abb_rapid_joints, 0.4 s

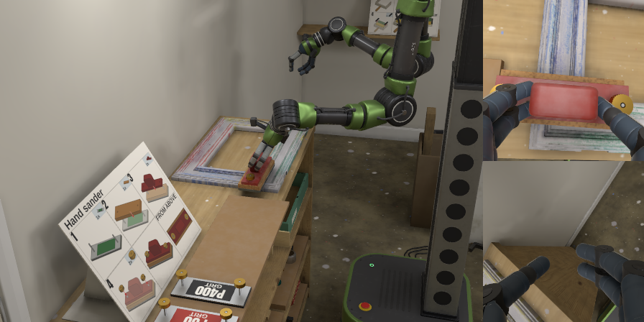R joints 26 -9 118 45 -63 105, 524 -342 1025, 49 -13 -86, -73 -61 -32, 28, tips 0 -24 145, 12 22 146, -12 22 147. L joints 32 -1 100 50 -99 55, 507 343 949, 49 -4 -87, -2 -100 3, 58, tips 0 38 145, 12 -38 146, -12 -36 146. Torso joints 756. Base. Camera 64 1941 1781, 27 -85 -45, -96 -28 -3
T_ROB_R: MoveAbsJ [25.6,-9.5,118.2,44.6,-62.8,105.4], vmax, fine, tool0;
T_ROB_R: g_MoveTo 28.5;
T_ROB_R: Set_thumb [0.0,-23.6,145.2];
T_ROB_R: Set_index [11.5,21.9,146.5];
T_ROB_R: Set_middle [-11.5,22.1,146.6];
T_ROB_L: MoveAbsJ [32.2,-0.8,100.5,50.3,-99.2,55.0], vmax, fine, tool0;
T_ROB_L: g_MoveTo 57.8;
T_ROB_L: Set_thumb [0.0,38.1,144.6];
T_ROB_L: Set_index [11.5,-37.7,146.2];
T_ROB_L: Set_middle [-11.5,-36.0,145.9];
Set_torso [755.7];
Set_base [0.0,0.0,0.0];

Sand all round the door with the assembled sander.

T_ROB_R: MoveAbsJ [25.4,-9.3,118.0,44.5,-62.7,105.6], vmax, fine, tool0;
T_ROB_R: g_MoveTo 28.6;
T_ROB_R: Set_thumb [0.0,-23.6,145.1];
T_ROB_R: Set_index [11.5,22.1,146.6];
T_ROB_R: Set_middle [-11.5,21.4,146.4];
T_ROB_L: MoveAbsJ [24.7,-11.1,110.9,47.9,-93.4,59.3], vmax, fine, tool0;
T_ROB_L: g_MoveTo 43.2;
T_ROB_L: Set_thumb [0.0,10.3,137.5];
T_ROB_L: Set_index [11.5,-12.5,140.7];
T_ROB_L: Set_middle [-11.5,-12.9,140.5];
Set_base [0.1,0.1,0.0];
